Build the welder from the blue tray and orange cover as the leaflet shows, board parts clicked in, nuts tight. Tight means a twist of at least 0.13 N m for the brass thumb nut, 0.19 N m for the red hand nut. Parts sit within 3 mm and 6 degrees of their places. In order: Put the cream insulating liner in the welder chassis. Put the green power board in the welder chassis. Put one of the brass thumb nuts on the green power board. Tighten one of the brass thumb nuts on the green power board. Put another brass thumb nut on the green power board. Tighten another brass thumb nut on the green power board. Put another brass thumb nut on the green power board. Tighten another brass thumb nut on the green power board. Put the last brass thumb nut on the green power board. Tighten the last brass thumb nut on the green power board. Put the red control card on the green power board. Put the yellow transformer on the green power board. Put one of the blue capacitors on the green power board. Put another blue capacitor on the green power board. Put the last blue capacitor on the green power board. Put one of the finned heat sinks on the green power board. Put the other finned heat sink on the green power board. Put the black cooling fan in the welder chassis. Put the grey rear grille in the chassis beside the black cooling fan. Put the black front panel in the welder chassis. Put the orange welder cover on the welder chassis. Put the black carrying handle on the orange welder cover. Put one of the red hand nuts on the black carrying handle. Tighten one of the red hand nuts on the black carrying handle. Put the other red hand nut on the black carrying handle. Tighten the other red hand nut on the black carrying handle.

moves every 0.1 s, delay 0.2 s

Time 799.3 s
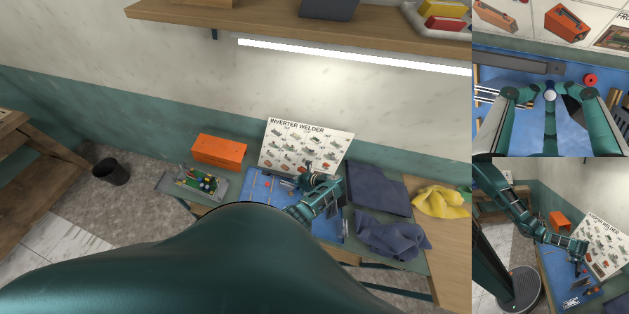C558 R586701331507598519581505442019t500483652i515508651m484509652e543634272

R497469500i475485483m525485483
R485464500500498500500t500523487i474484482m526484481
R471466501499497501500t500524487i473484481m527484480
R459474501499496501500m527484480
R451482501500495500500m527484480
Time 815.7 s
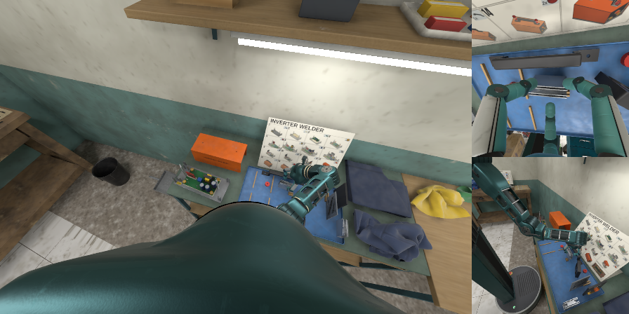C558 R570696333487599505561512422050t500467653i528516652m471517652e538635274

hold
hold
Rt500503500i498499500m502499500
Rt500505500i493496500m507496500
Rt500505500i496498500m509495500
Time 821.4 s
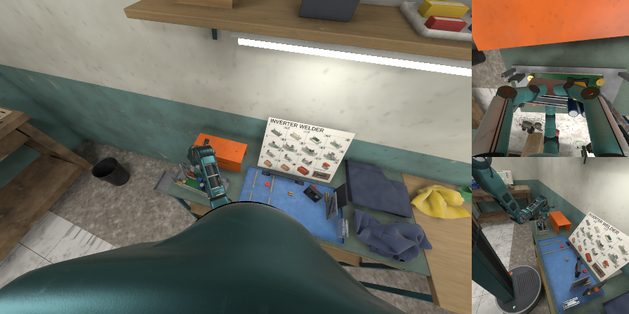C558 R450687352488599505561511421022t500485648i513507648m476514653e491643274

R502504502496498502500
R501504502496498502500
R500505500
R500505499
R500505499
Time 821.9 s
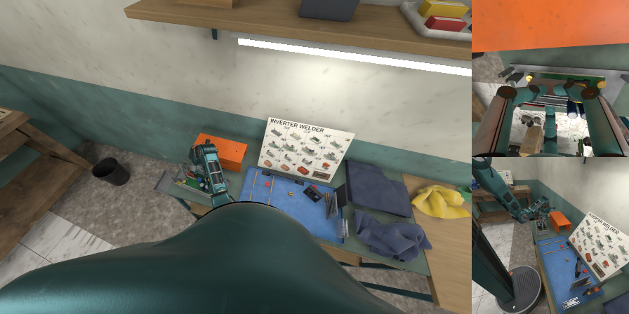C558 R450689352485599499563509423022t500485648i513507648m476514653e491642277

R500505500
R500499500i488493493m526485486
R500499500
hold
hold
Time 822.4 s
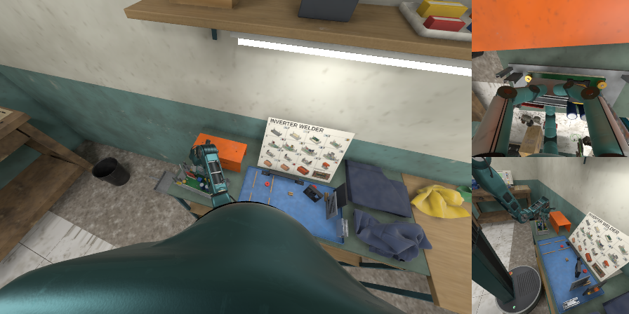C558 R450690352484599499563509423022t500485648i513507648m476514653e491642277

hold
hold
R500501500
R500501501
hold
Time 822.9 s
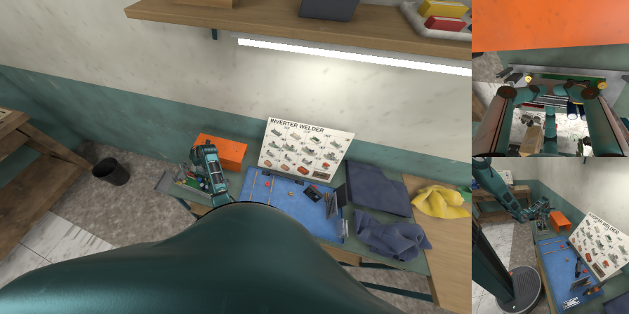C558 R450690352485599499563509423022t500485648i513507648m476514653e491642277

hold
R499501500
hold
R499501499
R500501499
hold
R501501499
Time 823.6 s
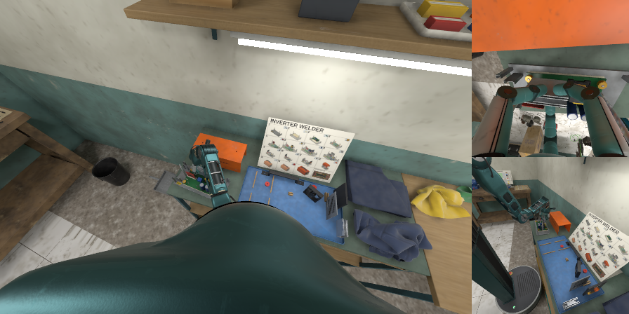C558 R450690352485599499563509423022t500485648i513507648m476514653e491642277

R501501500
R501500501
R500500502
R500500502
R499500502
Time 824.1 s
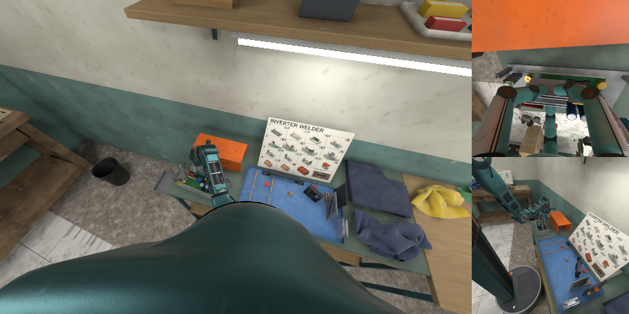C558 R450691352484599499563509423021t500485648i513507648m476514653e491642277

R498500502
R497500501
R497500500
R498500499
R499500498
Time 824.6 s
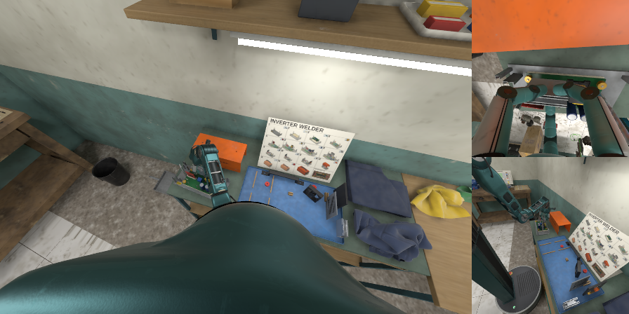C558 R450691352485599499563509423021t500485648i512507648m476514653e491642278

R500500498
R501501499
R502500500
R502500501
R500500502i489494493
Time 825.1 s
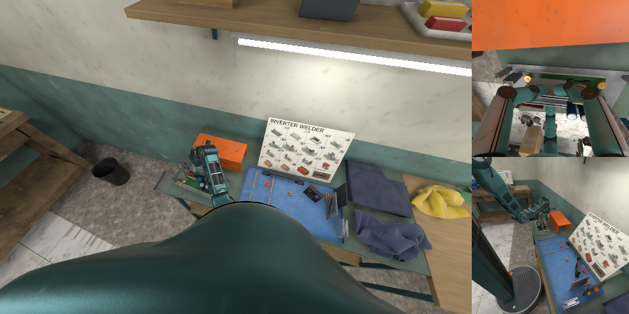C558 R450691352485599499563509423021t500485648i512507648m476514653e491642276

R498499501
Rt500505498m525485487
hold
hold
R500501501i490494494
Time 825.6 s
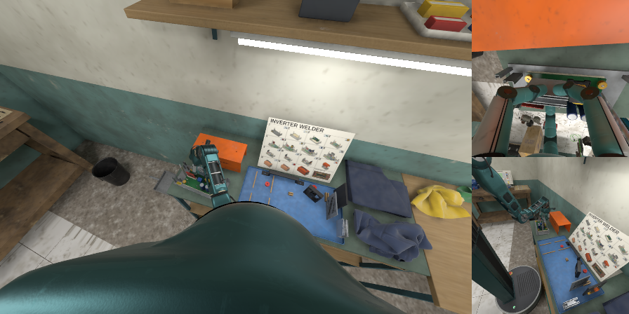C558 R450691352485599499563509423021t500485648i512507648m476514653e491642277

R500503501t500504498i491495494m524486488
R500505500
R501505500i491495495m523487488
R501504500
R501504500
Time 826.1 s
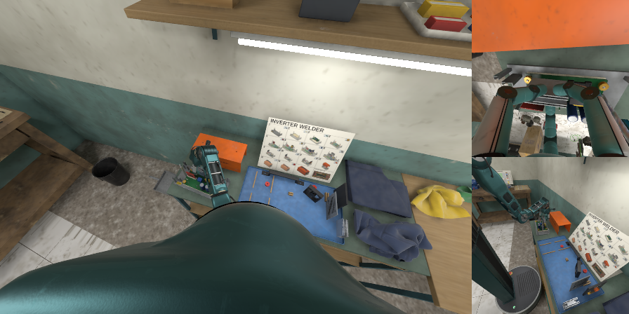C558 R450692352484599499563509423022t500485648i512507648m476514653e491642277

R500505500
R500505501i492495495m523487489
R500504501t500503498
R500504500
R500503500
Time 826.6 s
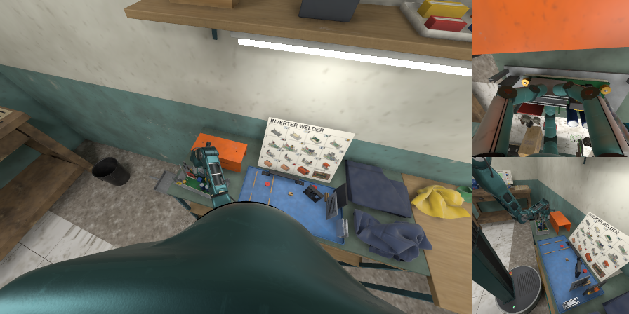C558 R450695352485599499563509423022t500485648i512507648m476514653e491642277

Rt500504498
Rt500506497i490494494m525486487
Ri489494493m526485486
hold
hold
Ri490494494m525485487
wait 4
R501502500t500503498i492495495m523487488
Rt500495501i501501500m512493494
Rt500486504i512507504m500500499
Rt500484505i516509505m496502500
Rt500485504i516509504m495503500
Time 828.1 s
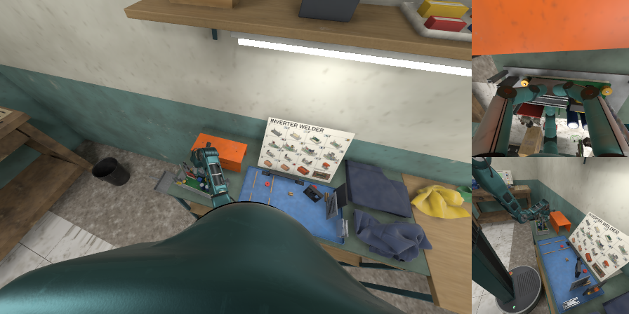C558 R450696352484599499563509423022t500484648i512507648m476514653e491642277

R500500501t500494502
Rt500498500i503502500m498501500
hold
Rt500501499i499499500
Rm501500500
